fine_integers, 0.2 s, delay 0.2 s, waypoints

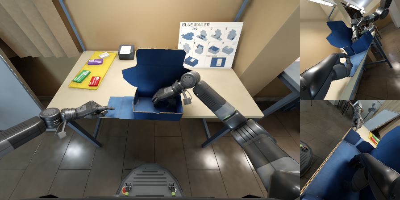R 468 -70 797, 0 0 -100, 8 100 0, 53, tips 15 14 124, 21 84 125, 4 80 125, -13 81 122, -27 84 109. L 414 247 790, 22 -52 -83, -44 70 -56, 0, tips 32 -78 94, 29 -110 121, 6 -40 65, -10 -38 59, -22 -37 55. Base. Head 0 49. Camera 103 2 1335, 60 0 -80, 0 -100 0
46817,-7046,79677,-1323,-31346,-45,5310,1510,1420,12368,2105,8441,12504,425,8018,12451,-1271,8134,12177,-2747,8412,10923,41370,24730,79008,-7730,28282,-8932,0,3235,-7841,9448,2853,-11012,12110,563,-3978,6453,-1002,-3783,5889,-2179,-3711,5470,0,0,0,6,8514

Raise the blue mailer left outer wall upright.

46700,-7372,78512,-1294,-31243,129,5301,1514,1349,12408,2105,8298,12559,429,8106,12482,-1267,8080,12184,-2747,8340,10927,37720,26622,77660,-9134,26798,-8936,0,3328,-7799,9495,2823,-11006,12098,560,-3980,6443,-1013,-3791,5883,-2172,-3751,5532,6,-8,-8,3,8514
